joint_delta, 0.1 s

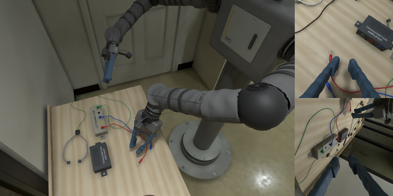R joints 57 66 -76 93 -33 35 141, 609 -240 146, 49 81 -32, -29 50 82, 22. L joints 100 14 -128 97 -140 75 96, 615 102 54, 49 19 -85, 36 -93 0, 22. Camera 723 413 784, -28 -56 -78, -89 45 0

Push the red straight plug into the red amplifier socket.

R501500499500499500501500 L500511473528463537579500
